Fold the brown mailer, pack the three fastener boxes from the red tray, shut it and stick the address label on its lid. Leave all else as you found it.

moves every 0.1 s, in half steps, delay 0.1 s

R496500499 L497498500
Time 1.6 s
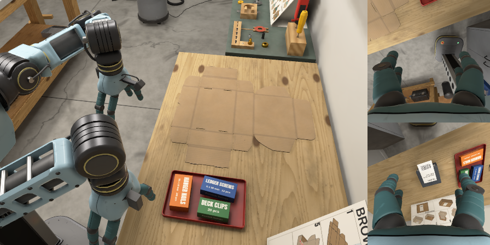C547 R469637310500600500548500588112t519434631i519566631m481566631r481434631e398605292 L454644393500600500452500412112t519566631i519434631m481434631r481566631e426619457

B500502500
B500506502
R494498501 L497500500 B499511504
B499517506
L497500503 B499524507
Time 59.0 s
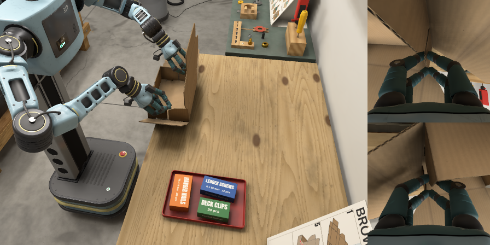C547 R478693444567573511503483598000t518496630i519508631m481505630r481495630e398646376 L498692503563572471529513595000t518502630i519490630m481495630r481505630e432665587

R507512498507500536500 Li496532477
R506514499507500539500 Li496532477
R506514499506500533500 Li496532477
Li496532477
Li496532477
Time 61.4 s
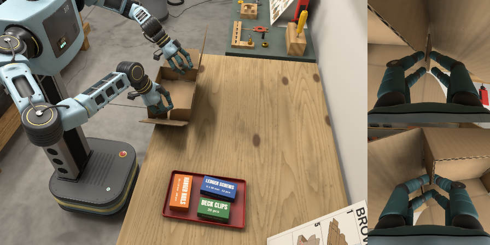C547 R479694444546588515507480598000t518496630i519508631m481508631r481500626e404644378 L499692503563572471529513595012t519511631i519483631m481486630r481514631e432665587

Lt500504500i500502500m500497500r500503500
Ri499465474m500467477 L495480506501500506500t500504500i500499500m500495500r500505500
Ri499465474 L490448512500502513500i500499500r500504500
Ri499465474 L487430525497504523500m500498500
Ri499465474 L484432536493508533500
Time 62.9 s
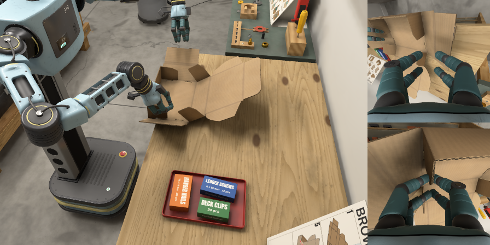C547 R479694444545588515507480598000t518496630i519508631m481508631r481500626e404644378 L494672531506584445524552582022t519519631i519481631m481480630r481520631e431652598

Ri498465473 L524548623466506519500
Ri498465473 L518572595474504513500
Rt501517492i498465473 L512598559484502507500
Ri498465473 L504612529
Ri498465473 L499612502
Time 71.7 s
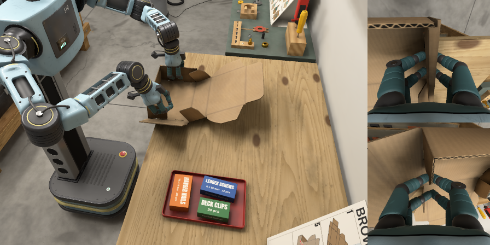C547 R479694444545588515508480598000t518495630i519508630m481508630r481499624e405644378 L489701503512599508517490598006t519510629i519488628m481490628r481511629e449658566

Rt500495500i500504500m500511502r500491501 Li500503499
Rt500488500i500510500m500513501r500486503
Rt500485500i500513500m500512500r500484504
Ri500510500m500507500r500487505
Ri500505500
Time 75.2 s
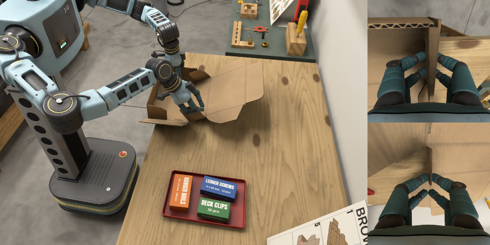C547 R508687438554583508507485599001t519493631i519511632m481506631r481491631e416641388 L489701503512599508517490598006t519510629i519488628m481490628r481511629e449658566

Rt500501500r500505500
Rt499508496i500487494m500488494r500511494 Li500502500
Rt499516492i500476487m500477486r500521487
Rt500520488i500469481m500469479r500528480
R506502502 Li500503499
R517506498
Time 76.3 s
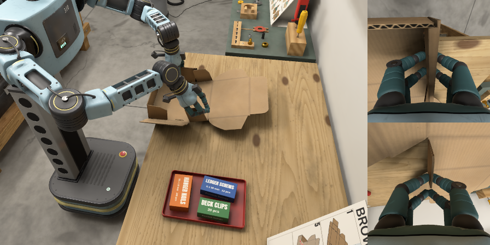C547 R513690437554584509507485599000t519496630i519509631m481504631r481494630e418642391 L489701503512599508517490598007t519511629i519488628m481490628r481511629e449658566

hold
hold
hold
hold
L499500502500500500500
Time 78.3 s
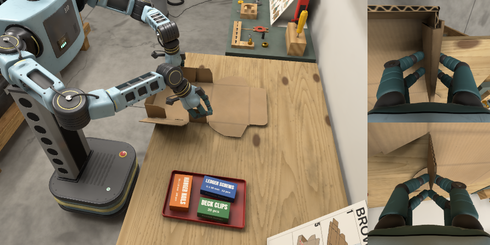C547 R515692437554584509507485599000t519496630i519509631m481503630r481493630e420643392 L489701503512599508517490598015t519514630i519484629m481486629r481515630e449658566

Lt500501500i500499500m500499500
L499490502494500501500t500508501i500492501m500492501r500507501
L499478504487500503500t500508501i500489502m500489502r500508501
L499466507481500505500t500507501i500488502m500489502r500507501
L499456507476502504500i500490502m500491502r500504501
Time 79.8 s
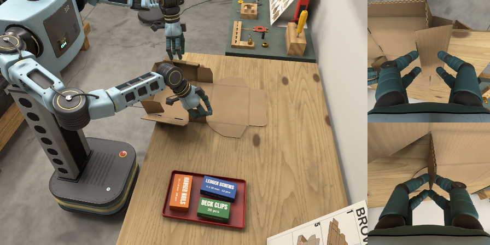C547 R515692437554584509507485599000t519496630i519509631m481503630r481493630e419643392 L489675507510597479518519596034t519524631i519474631m481475631r481524631e447652578

hold
Li500501500
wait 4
L497498500
hold
hold
L496502486504520498500t500507500i500493500m500493500r500508500
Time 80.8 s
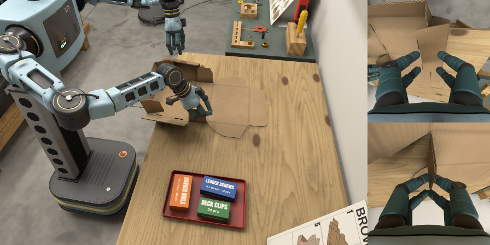C547 R515692437554584509507485599000t519496630i519509631m481503630r481493630e419643392 L489672508510597477519520596032t519524631i519476631m481475631r481524631e447651579

L494504472507542498500t500519500i500481500m500481500r500519500e516486477
L493506461508560496500t500530500i500470500m500470500r500530500e523476472
L494506459509566495500t500525500i500473500m500474500r500526500
L494506459511566496500
L494504457511566496500
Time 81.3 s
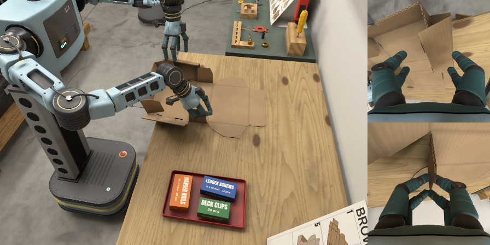C547 R515692437554584508507485599000t519496630i519509631m481503630r481493630e420643392 L488673502505598480549515586091t519554632i519447632m481447632r481552632e450648576

Rt500516491i499469479 L493506455511566496500e523472456
L494506457511568493500t500501500i500499500e521468458
L493506458511568493500
L493506458509566495500
L493506458511566496500
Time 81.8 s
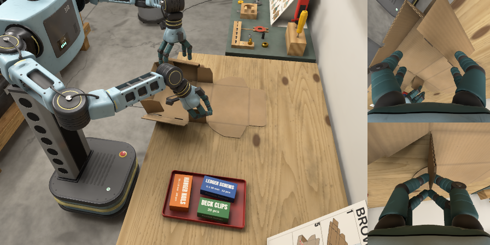C547 R515692437554584508507485599000t519496630i519509631m481503630r481493630e419643392 L488675494500599487584507554099t519557631i519443631m481443631r481557631e454643567

L493506458511566496500
L494506457511566493500
L493512455509566495500
L493520455509564495500
L493532455509560495500
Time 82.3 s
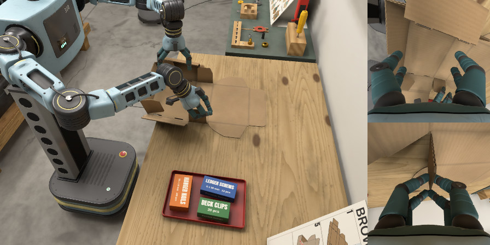C547 R515692437554584509507485599000t519496630i519509631m481503630r481493630e419643392 L487677485498600495599502511099t519557631i519443631m481443631r481557631e457640556

L492550460508546496500
L493566464505532497500
L493580471
L493588474
L494586479
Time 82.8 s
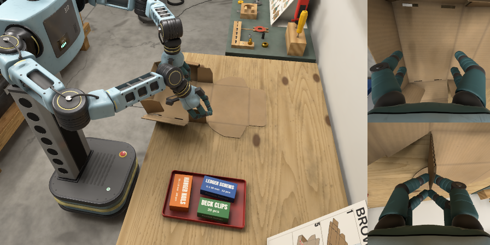C547 R515692436554584509507485599000t519496630i519509631m481503630r481493630e419643392 L486689477499600501599501484099t519557631i519443631m481443631r481557631e457642547

L494582482
L496568489
L497556495498500499500
L498546499
L499542502
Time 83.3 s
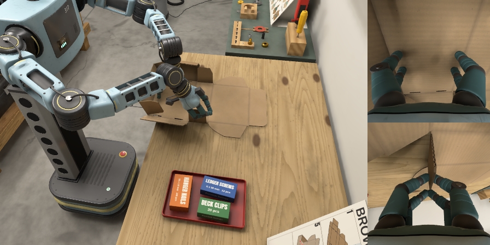C547 R515692436554584509507485599000t519496630i519509631m481503630r481493630e419643392 L485703474500600500599501483099t519557631i519443631m481443631r481557631e455648544

L499528502
hold
hold
hold
R492492504
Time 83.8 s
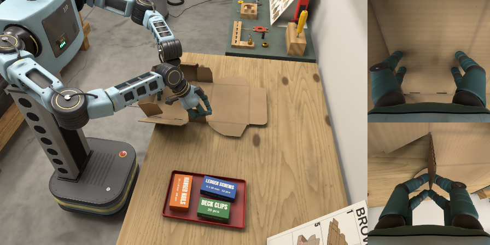C547 R515692437554584509507485599000t519496630i519509631m481503630r481493630e420643393 L485705474500600500599500483099t519558631i519443631m481443631r481557631e454649544

R482482506
R472476508 Lt499499500
R467478509 Lr500501500
R462482508
R458484510
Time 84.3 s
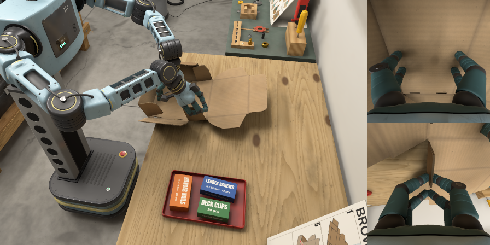C547 R510689438555583508507486599000t519496630i519508631m481503630r481493630e418642390 L485705474500600500599500483099t519557631i519442631m481442631r481557631e454649544

R456490510
R456494510
R456500510 Li500501500
R454504509500500500500
R454508509501500496500 Li500502501
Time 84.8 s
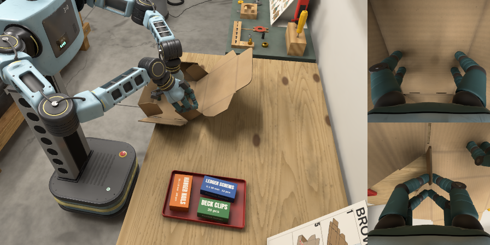C547 R501687440555583508507486599000t519496630i519508631m481503630r481493630e414642386 L485705474500600499599500483099t519557631i519442631m481442631r481557631e454649544

R454512509499500492500 Lr500502500
R457516509497500487500
R457520509497500485500
R458524510498500483500
R461528507498500483500
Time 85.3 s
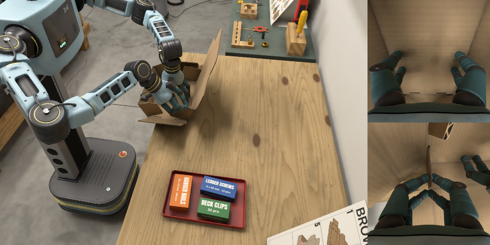C547 R493689441562578507506487599000t518496630i519509631m481503630r481493630e408644381 L485705474500600500599500483099t519557631i519442631m481442631r481557631e454649544

R469530506497500487500e479510488
R481532505e487512494 Lm500501501
R490524502500500497500i499468478e494506498 Li500503501r500502500
Lt500499501r500502500
Li500502501
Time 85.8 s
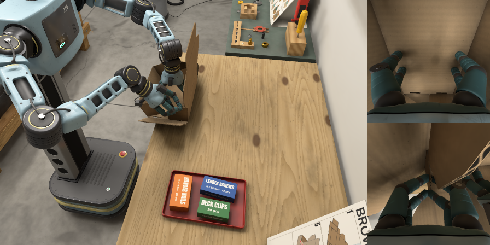C547 R488692442569572506505487599000t518496630i519508631m481503630r481493630e404647379 L485705474500600499599500483099t518558631i519443631m481443631r481558631e454649544

Rt500519489i500471481
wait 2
L499504502
L499484502
L500464503t500498500m500499500
L502442501t500494500i500506500m500505500r500495500
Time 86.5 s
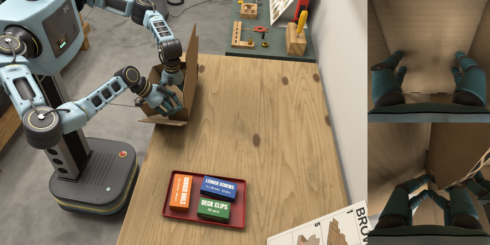C547 R488693442570571506504487599000t518496630i519508631m481503630r481493630e403647379 L485704474500600500599500483098t518558631i519444632m481443632r481559631e454649544

L500420503t500489499i500510499m500510499r500488500
L501406506500498500500t500489499i500510499m500510499r500488500
L501412508496486499500t500489500i500510500m500511500r500488500
L501430511494472498500t500487500i500512500m500512500r500488500
R497518500 L500454513490458497500t500487500i500512500m500512500r500488500
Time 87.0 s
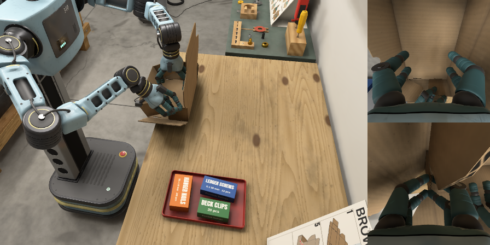C547 R488693442570571506504487599000t518496630i519508631m481503630r481493630e403647379 L485688475501600499599499487070t518543631i519456631m481455631r481545631e456643545

L501472514487448494500t500488500i500511500m500512500r500488500
L501482514485438493500t500488500i500512500m500512500r500488500
L502488517484432492500t500488500i500512500m500512500r500488500
L502492517482430493500t500495500i500512500m500512500r500488500
L502494517482430493500t500495500i500506500m500506500r500495500
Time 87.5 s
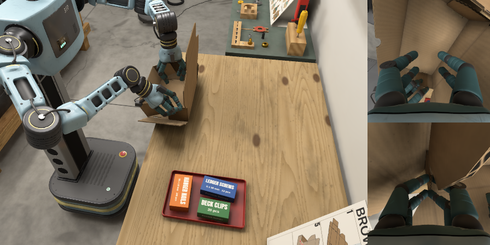C547 R488693442570571506504487599000t518496630i519508631m481503630r481493630e403647379 L486683477508599490596495527033t518523631i519474631m481473631r481527631e456643552

L500496516481428492500i500505500m500505500r500494500
L500496516481428492500i500505499m500504499r500496499
L500498516481428492500t500494498i500510497m500510497r500490497
L500498516482428493500t500499500i500501500m500501500r500498500
L503498515482428493500t500501501e489524517
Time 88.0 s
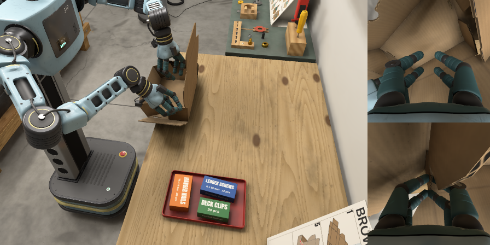C547 R488693442570571506505487599000t518496630i519508631m481503630r481493630e403647379 L486682481520597484570497571017t518517630i519484630m481483630r481517630e455646560

L502500517484428492500t500503501i500496501r500503501
L502504517484432492500
L500508518484438492500
L504522521487452494500
L504534524493466496500
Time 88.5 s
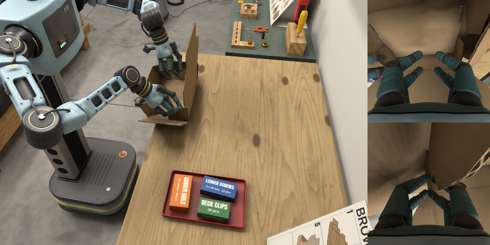C547 R488693442570571506505487599000t518496630i519508631m481503630r481493630e403647379 L487682484533593486530504595023t518520631i519481631m481481631r481520631e452651563

L504530521
L501518511498492499500
hold
hold
hold
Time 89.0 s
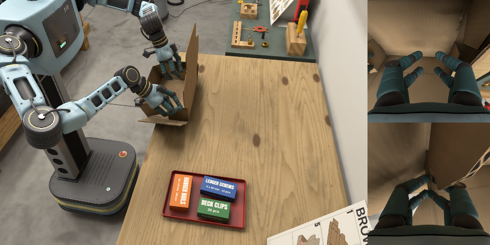C547 R488693442570571506505487599000t518496630i519508631m481503630r481493630e403647379 L487686487536592487519506598023t518520631i519481631m481481631r481520631e450654566

hold
hold
hold
L502502501
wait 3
L503500515t500501500i500499500m500499500r500501500
L506500533
L509500546i500499500m500499500
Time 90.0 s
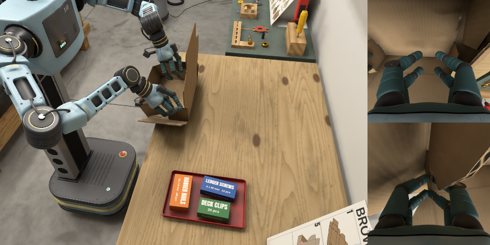C547 R488693442570571506505487599000t518496630i519508631m481503630r481493630e403647379 L488687488536592487519506598024t518520631i519480631m481480631r481520631e450654567

L509500552
L511500553
L510500554
L504500552500500497500
L498502547499500492500
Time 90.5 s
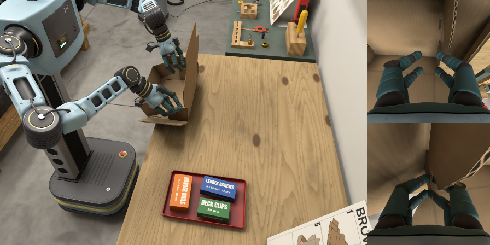C547 R488693442570571506505487599000t518496630i519508631m481503630r481493630e403647379 L490687499536592487519507598025t518521631i519479631m481480631r481521631e447653576

L484502536498500483500
L471506526496500476500
L462506515496500471500
L460506511494500469500
L469504506495500478500
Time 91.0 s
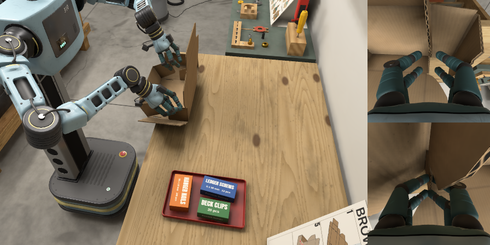C547 R488693442570571506505487599000t518496630i519508631m481503630r481493630e403647379 L486687505549586485520506598025t518521631i519479631m481479631r481521631e442653585

L482502503497500487500
hold
hold
hold
Lt500495500i500505500m500505500r500495500
hold
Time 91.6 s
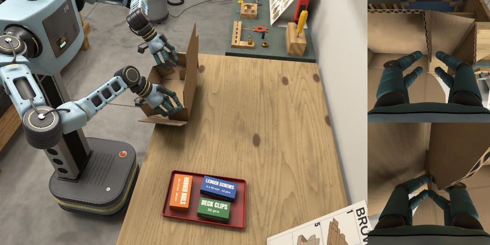C547 R488693442570571506505487599000t518496630i519508631m481503630r481493630e403647379 L483687506555582484520506598025t518521631i519480631m481480631r481521631e439654589

Lt500495500i500505500m500505500r500495500
Lt500495500i500505500m500505500r500495500
Lt500495500i500505500m500505500r500495500
Lt500495500i500505500m500505500r500495500
Lt500495500i500505500m500505500r500495500
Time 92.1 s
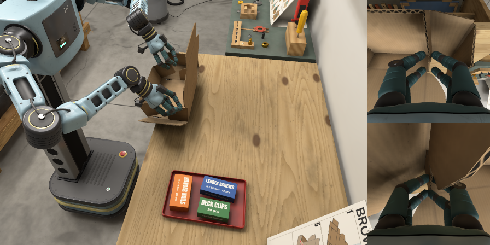C547 R488693442570571506505487599000t518496630i519508631m481503630r481493630e403647379 L483687506555582484520506598009t518512631i519487631m481487631r481513631e439654589

Lt500495500i500505500m500505500r500495500
Lt500495500i500505500m500505500r500495500
Lt500499500i500503500m500505500r500495500
Lt500496498i500507497m500506498r500495498
Lt500488494i500519490m500517491r500484491
Lt500481489i500528482m500526482r500474483
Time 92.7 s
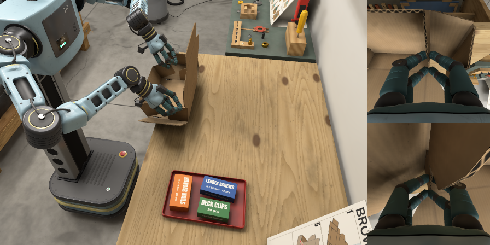C547 R488693442570571506505487599000t518496630i519508631m481503630r481493630e403647379 L483687506555582484520506598000t518508632i519492632m481493632r481507631e439654589

Lt500480488i500530480m500528480r500473481
L501502498r500473481
L510508498499500494500
L519514495499500486500r500473482
L526522493498500480500
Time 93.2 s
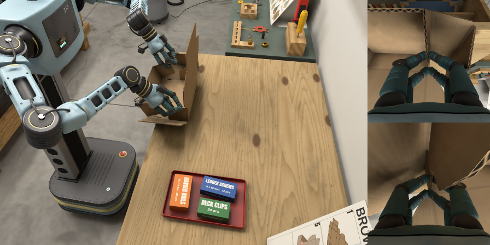C547 R488693442570571506505487599000t518496630i519508631m481503630r481493630e403647379 L483688506556581483520506598000t518506630i519493631m481495630r481505630e439654589

L526528493496500479500
L523530493497500482500
L518530497497500485500
L511522499
hold
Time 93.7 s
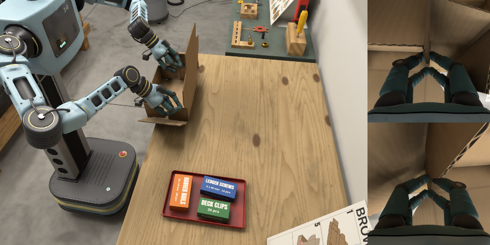C547 R488693442570572506505487599000t518496630i519508631m481503630r481493630e403647379 L488692504565574482521505598000t518505630i519493631m481495630r481505630e437657589

hold
hold
hold
L501506498503500513500
L504506498505500525500e517490488
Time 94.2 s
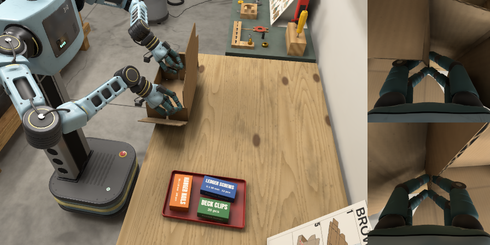C547 R488693442570571506505487599000t518496630i519508631m481503630r481493630e403647379 L489693504567572482521505598000t518505630i519493631m481495630r481505630e436658589

L506508499507500536500
L504508498505500538500
L504508498504500529500
hold
hold
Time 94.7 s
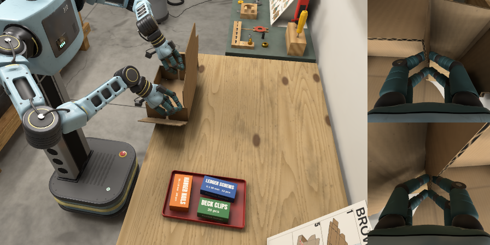C547 R488693442570571506505487599000t518496630i519509631m481503630r481493630e403647379 L490694504551585484520506598000t518505630i519493631m481495630r481505630e440656586

hold
hold
R501502498500500500500 L500510500t500482490i500531479m500527482
hold
hold
hold
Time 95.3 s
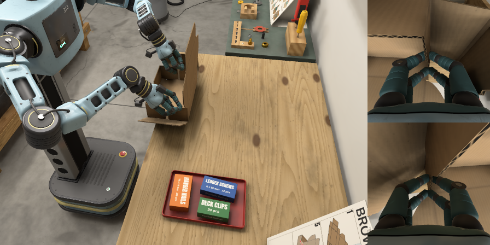C547 R488692442570571506504487599000t518496630i519509631m481503630r481493630e403647379 L490694504550585485520506598000t518505630i519493631m481495630r481505630e441656585

R500500500500500500500
hold
Rm500473481r500527482 Lm500526482r500474482
Rm500474481r500526482 Lm500525482r500475482
Rt500517490i500472482m500475482r500525483 Lt501483491
Rt500508496i500486493m500489493r500511493
Rt500499500i500501500m500504500r500496500
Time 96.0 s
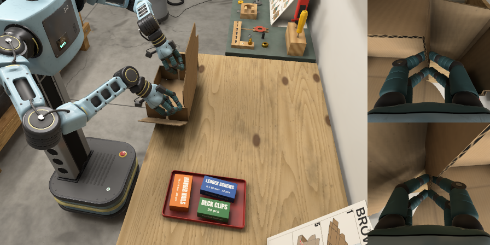C547 R488692442571571506504487599000t518496630i519509631m481503630r481493630e403647379 L490694504550586485520506598000t518505630i519493631m481496629r481505629e441656585

Rt500497500i500503500m500506500r500494500 Lr500474483
Rt500496500i500504500m500508501r500492501 Lm500526483
Rt500491501i500506500m500511501r500492501 Lm500525483r500475483
Rr500495501 Lm500526484r500474483
Ri500502500
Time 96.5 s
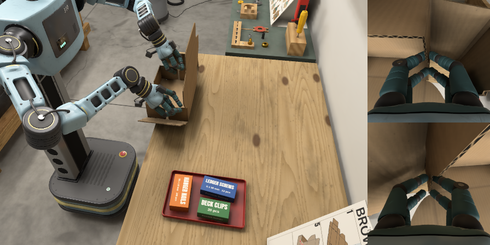C547 R488692442570571506504487599007t518490630i519514631m481511630r481485630e403647379 L490694504549586485520506598000t519505630i519493631m481496629r481505629e441656585

Rt500497500i500501500m500503501
R494482498501500508500t500495500i500503500m500505501r500496501
R485452493506498515500
R478434482509496523500i500503500m500503500
R475434474517492530500r500499500
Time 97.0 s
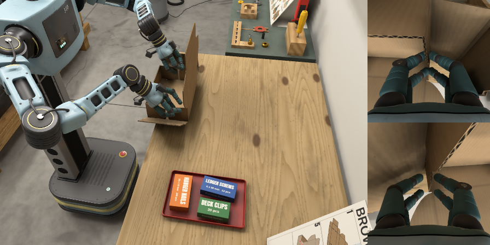C547 R488690442568573507505486599020t518482631i519518631m481519631r481481631e403646378 L490694504549586485520506598000t519505630i519493631m481495629r481505629e441656585

R473442467522490536500
R472448462525490539500m500499500
R472448459528490538500
R473450457530490540500
R471454450531488538500
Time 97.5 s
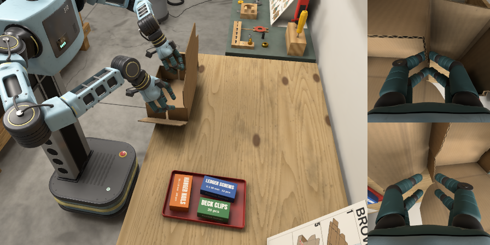C547 R482679435549585521504473596023t518481631i519520631m481520631r481480631e398638373 L490694504549586485520506598000t519505630i519493631m481495629r481505629e441656585

R470462439532488537500
R472474418536488529500
R472492395539490522500
R475506376543490514500
R475518366544492510500
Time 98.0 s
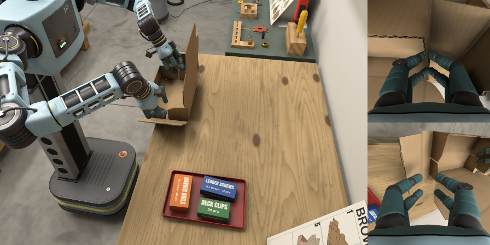C547 R475672422526586544505453588023t518481631i519520631m481520631r481480631e391635370 L490694504549586485520506598000t519505630i519493631m481495629r481505629e441656585

R477536373542494506500
R482560390534496502500
R486584422524496502500
R491602457 Li500531478m500527483r500473483
R497612485
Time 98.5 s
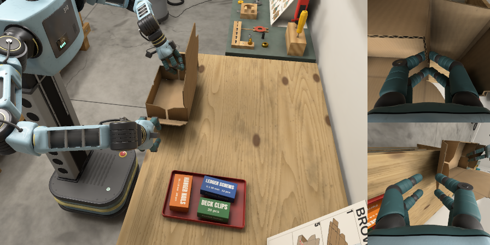C547 R471680398520572567504431572023t518481631i519520631m481519631r481480631e384639368 L490694504549586485520506598000t519505630i519493631m481495629r481505629e441656585

R500616497e517528511
R499594502e512524510
R499556502
R499524502
hold
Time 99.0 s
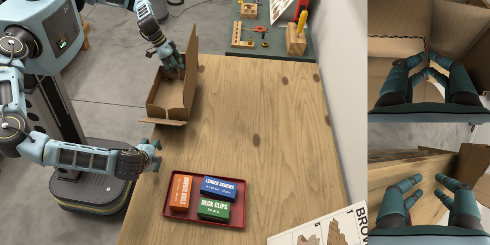C547 R471700396519570569504429571023t518481631i519520631m481519631r481480631e387645370 L490694504549586485520506598000t519505630i519493631m481496629r481505629e441656585

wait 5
R499498502
hold
hold
R501498506
R504500524
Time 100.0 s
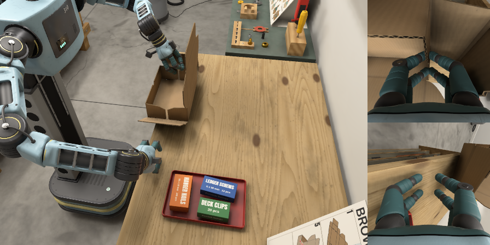C547 R471701396519570568504430571023t518481631i519520631m481519631r481480631e387645370 L490694504550586485520506598000t519505630i519493631m481496629r481505629e441656585

R507502545
R510504560
R512500567t500499500i500501500m500501500r500499500
R510482557
R508460548
